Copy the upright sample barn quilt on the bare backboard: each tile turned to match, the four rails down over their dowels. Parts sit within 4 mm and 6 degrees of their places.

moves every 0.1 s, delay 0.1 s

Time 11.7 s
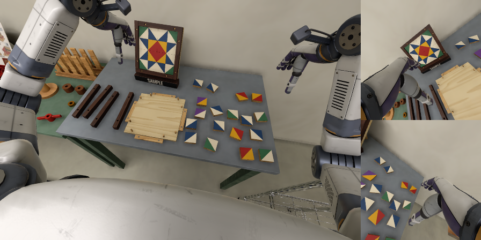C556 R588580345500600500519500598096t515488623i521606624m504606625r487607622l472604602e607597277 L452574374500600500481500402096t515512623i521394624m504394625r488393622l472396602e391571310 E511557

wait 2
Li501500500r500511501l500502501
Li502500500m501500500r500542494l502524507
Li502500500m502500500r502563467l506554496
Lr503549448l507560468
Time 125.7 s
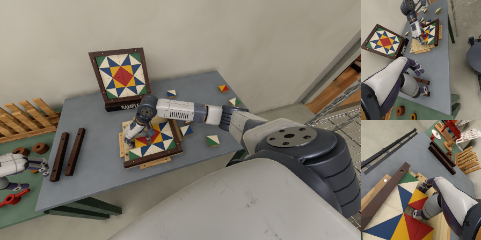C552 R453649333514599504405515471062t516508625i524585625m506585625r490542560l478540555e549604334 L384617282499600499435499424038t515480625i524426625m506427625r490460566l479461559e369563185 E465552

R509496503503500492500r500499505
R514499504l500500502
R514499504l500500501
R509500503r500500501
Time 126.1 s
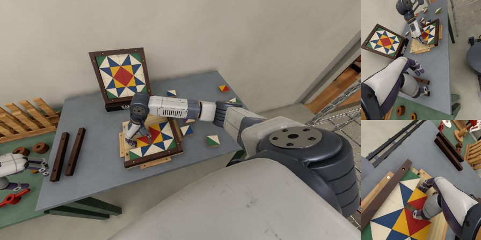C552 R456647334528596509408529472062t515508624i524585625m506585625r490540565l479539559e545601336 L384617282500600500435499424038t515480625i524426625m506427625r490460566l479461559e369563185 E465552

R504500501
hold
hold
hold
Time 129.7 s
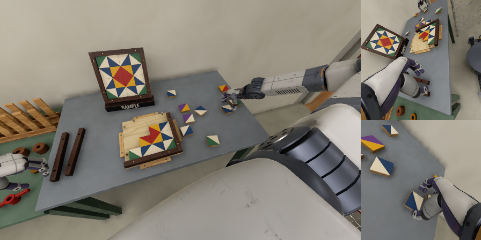C552 R570646390500600500466500594064t515508624i524586625m506586625r490540566l479539559e613543316 L384617282499600500435499424038t515480625i524426625m506427625r490460566l479461559e369563185 E465552

R500501500500501500500
hold
hold
R499505499
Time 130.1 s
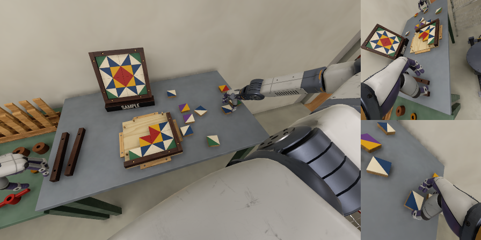C552 R570647390500600500468500595064t515508624i524586625m506586625r490540566l479539559e613544317 L384617282499600500435499424038t515480625i524426625m506427625r490460566l479461559e369563185 E465552

R499510499
R499514499
R500513500t500505500i500494500m500495500
R500510500
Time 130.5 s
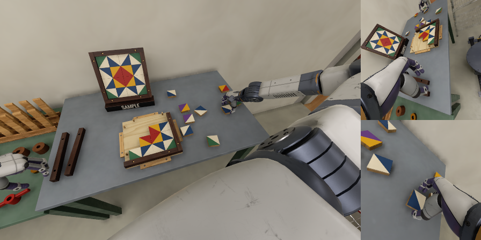C552 R569651390500600500468500595063t515508624i524586625m506586625r490540566l479539559e613547317 L384617282499600500435499424038t515480625i524426625m506427625r490460566l479461559e369563185 E465552

R500506500i500495500m500495500
R500503500t500504500i500495500m500495500
R500502500t500504500i500495500m500495500
Rt500499500i499500500m500495500
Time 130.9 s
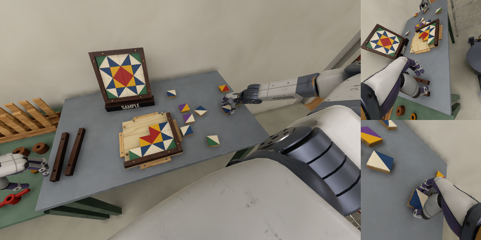C552 R570653390500600500468500595052t515512625i524579625m506579626r490540566l479539559e613549318 L384617282499600500435499424038t515480625i524426625m506427625r490460566l479461559e369563185 E465552

R500499500t500504500i499499500m500499500
R500492500t501510499i499497500m500497499r500501498l500500498
R499483499500499500500t501515498i500494499m500496498r500500497l501500497
R492473497501494500500m500494498r500500497
R483469492501489500500t500513498i500492499m500492498r500500497l501501498
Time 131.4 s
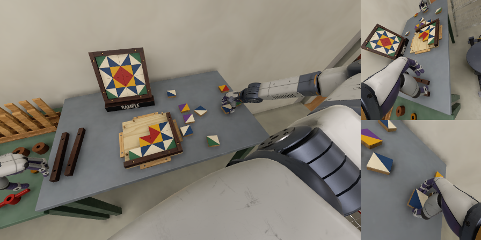C552 R569650390500600500468500595050t515514624i524579625m506579625r490541564l479539557e613547317 L384617282499600499435499424038t515480625i524426625m506427625r490460566l479461559e369563185 E465552

R468474485500485500500m500492499r500500497l501500498
R456483480499484500500r500500497l500500498
R448493476499483500500m500493499r500500497l500500498
R446497475500484500500
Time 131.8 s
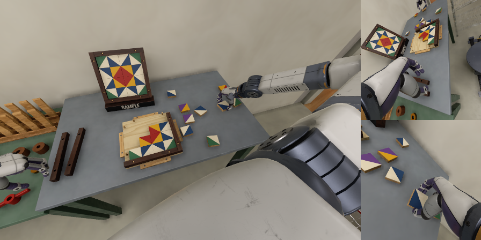C552 R558640385500600500452500587049t515514624i524578625m506578625r490540561l479540555e613540316 L384617282499600500435499424038t515480625i524426625m506427625r490460566l479461559e369563185 E465552

R445500474500483500500t501514499r500501497l500501498
R445500475500484500500
R445500475500484501500
R445500475500484501500r500501499l500501499
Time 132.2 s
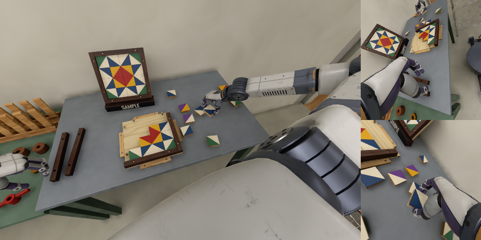C552 R537640375501600500433500575049t515513624i524578625m507578625r490541557l479541552e612548318 L384617282499600500435499424038t515480625i524426625m506427625r490460566l479461559e369563185 E465552

R445500475500484501500
R445500475500483500500e484541512
R445500475500483500500t502514498r499501499
R446499475500484500500
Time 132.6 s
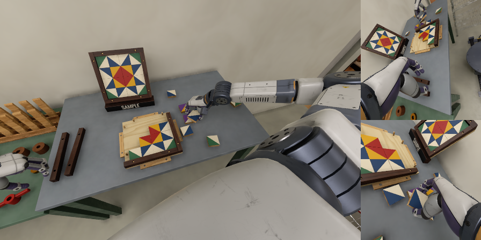C552 R516640365500600500419500558049t515513625i524578625m507578625r490542557l478542551e608564322 L384617282499600499435499424038t515480625i524426625m506427625r490460566l479461559e369563185 E465552

R445500474500484500500
R445500475500484500500
R445500475500484500500
R445500476500484500500
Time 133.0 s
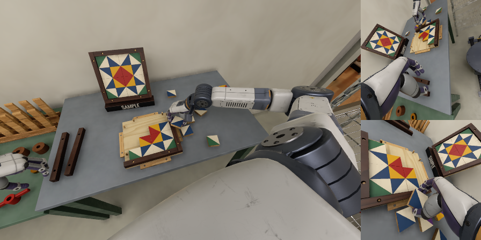C552 R494640355500600500408500539049t516514624i524578625m507578625r490542556l478542551e596580328 L384617282499600499435499424038t515480625i524426625m506427625r490460566l479461559e369563185 E465552

R445500475500484501500
R445500475500484501500
R445500474500484500500
R445499474500483500500
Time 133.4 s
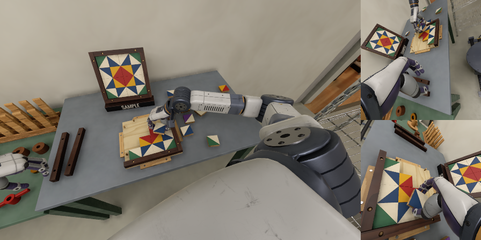C552 R473640346500600500402500518049t516514624i524578625m507578625r490542556l478542551e579593333 L384617282499600499435499424038t515480625i524426625m506427625r490460566l479461559e369563185 E465552

R446499475500484500500e446511510
R449500477500484501500
R455501480500484501500
R462503482500484500500
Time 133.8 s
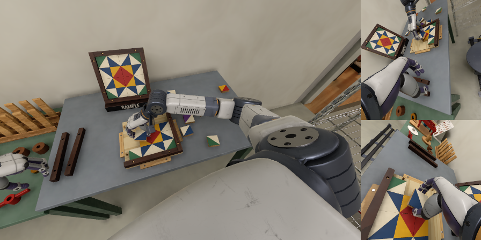C552 R452640336500600500400500496049t516514624i524578625m507578625r490542556l478542551e558598337 L384617282499600499435499424038t515480625i524426625m506427625r490460566l479461559e369563185 E465552

R471505487500484500500
R480508491500485500500
R490506495500490501500
hold
